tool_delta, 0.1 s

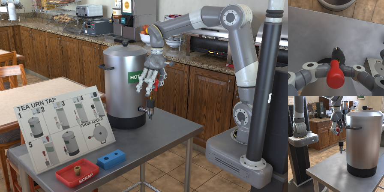R 57 501 1461, -3 100 -5, -63 -6 -77, 12, tips 0 -21 157, 30 98 175, 0 14 159, -30 98 176. Camera 759, 0 35 94, 100 0 0

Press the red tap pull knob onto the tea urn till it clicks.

R484513518500500503488t500511495i500500500m500481490r500500500
